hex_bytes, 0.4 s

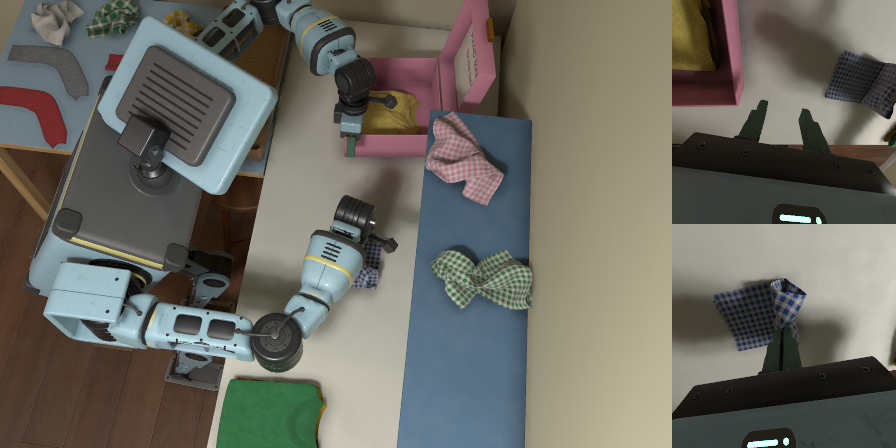R 25 1512 643, -1 100 -7, -14 -7 -99, 2. L 28 1453 927, -2 98 -20, -14 -20 -97, 45. Base. Camera 2399, -1 90 44, 100 1 0

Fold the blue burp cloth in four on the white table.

7F1635849776800801FE2800800800800800800977800800800
